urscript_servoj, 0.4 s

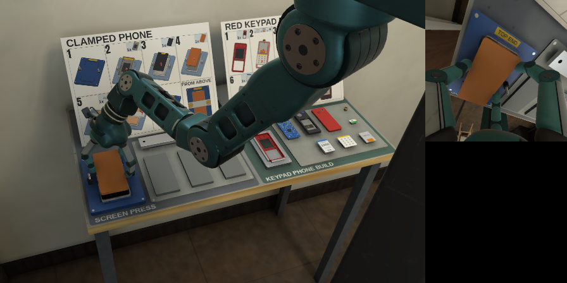R joints 0 25 69 37 -79 110, 545 63 32, -1 0 -100, -39 -92 1, 83, tips 0 -57 152, 41 24 153, -40 23 153. Torso joints 776. Base. Camera -151 439 818, 51 -54 -67, -68 -73 7
servoj([0.0028, 0.4339, 1.1973, 0.6450, -1.3719, 1.9249])
rq_move(111)
set_thumb([0.000, -0.057, 0.152])
set_index([0.041, 0.024, 0.153])
set_middle([-0.040, 0.023, 0.153])
set_torso([0.776])
set_base([0.000, 0.000, 0.0000])

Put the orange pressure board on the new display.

servoj([0.0059, 0.4314, 1.1912, 0.6498, -1.3649, 1.9148])
rq_move(137)
set_thumb([0.000, -0.048, 0.152])
set_index([0.039, 0.017, 0.152])
set_middle([-0.036, 0.016, 0.152])
set_base([0.000, 0.000, 0.0001])
